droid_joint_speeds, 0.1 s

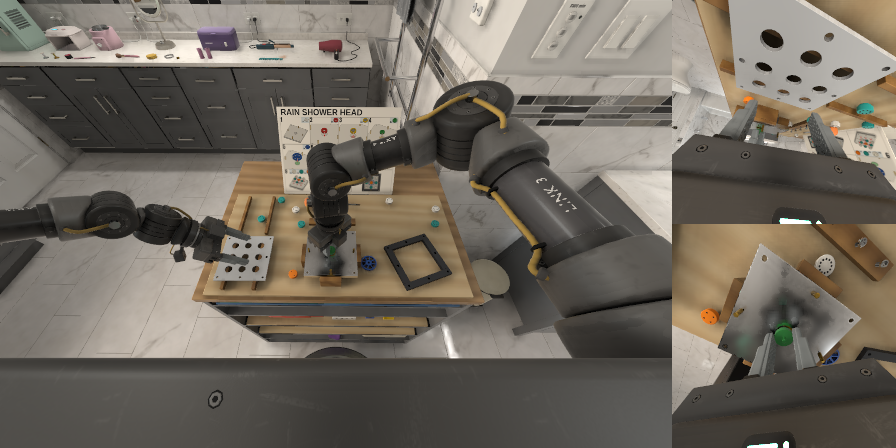R joints 92 -4 -111 96 -69 0 145, 442 16 81, 0 0 -100, 70 -71 0, 24. L joints 85 64 -119 113 -25 11 -124, 440 265 79, 11 -67 -74, 98 18 -2, 72. Torso joints 821. Base. Head 0 54. Camera 123 1 647, 58 0 -81, 0 -100 0

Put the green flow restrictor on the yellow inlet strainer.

[0.00, 0.00, 0.00, 0.00, 0.00, 0.00, 0.00, 0.81, 0.01, -0.09, -0.05, -0.30, -0.13, 0.47, -0.50, 0.35, 0.001, 0.000, 0.000, 0.00, 0.00, 0.00]
